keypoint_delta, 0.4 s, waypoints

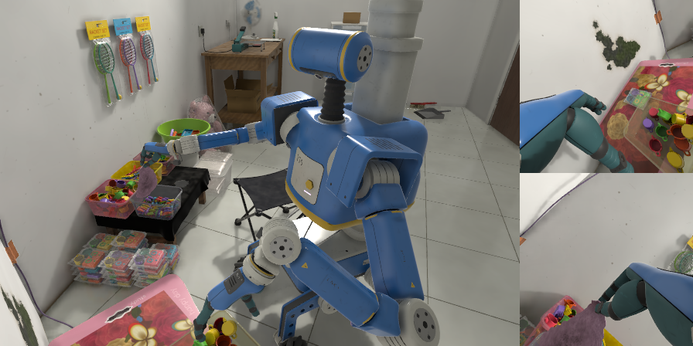R -483 602 1177, -62 79 6, -78 -62 8, 0, tips 15 37 125, 17 51 125, 6 45 63. L -61 583 425, 0 100 0, 92 0 39, 96, tips 15 12 123, 21 -106 124, 4 -106 125. Base. Camera 867, 0 48 88, 100 0 0

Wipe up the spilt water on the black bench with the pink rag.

R503500511t502516495i503483493m500500501 B500500500
